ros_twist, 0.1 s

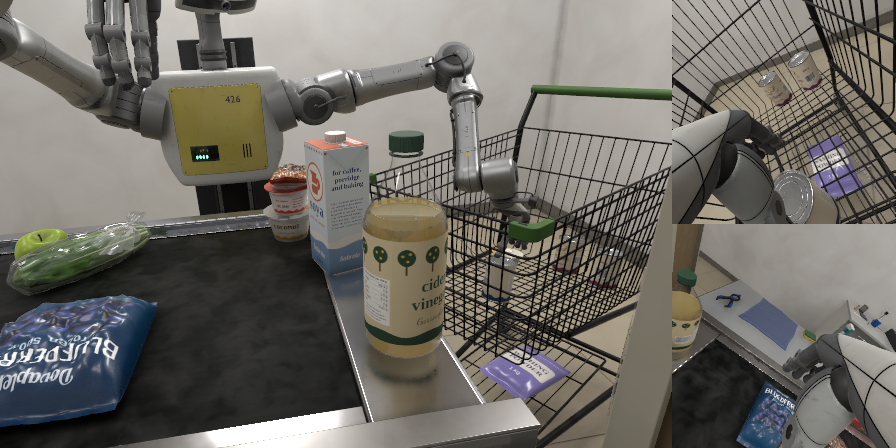R 667 -24 1172, 0 0 -100, 100 0 0, 104, tips 9 -10 133, 25 112 135, 7 113 135, -11 113 131. L 308 715 678, 6 -11 -99, 57 -81 12, 104, tips 9 10 133, 25 -112 135, 7 -113 135, -11 -113 131. Camera 1268 110 1192, -92 14 -38, 17 99 -4

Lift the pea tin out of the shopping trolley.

right_twist: {linear: {x: 0.000, y: 0.000, z: 0.000}, angular: {x: 0.00, y: 0.00, z: 0.00}}
right_gripper: {position: 0.104}
right_thumb: {thumb_x: 0.000, thumb_y: 0.000, thumb_z: 0.000}
right_index: {index_x: 0.000, index_y: 0.000, index_z: 0.000}
right_middle: {middle_x: 0.000, middle_y: 0.000, middle_z: 0.000}
right_ring: {ring_x: 0.000, ring_y: 0.000, ring_z: 0.000}
left_twist: {linear: {x: -0.043, y: -0.012, z: -0.022}, angular: {x: 0.00, y: 0.00, z: 0.00}}
left_gripper: {position: 0.104}
left_thumb: {thumb_x: 0.000, thumb_y: -0.010, thumb_z: 0.005}
left_index: {index_x: 0.000, index_y: 0.010, index_z: 0.005}
left_middle: {middle_x: 0.000, middle_y: 0.010, middle_z: 0.000}
left_ring: {ring_x: 0.000, ring_y: 0.010, ring_z: 0.000}
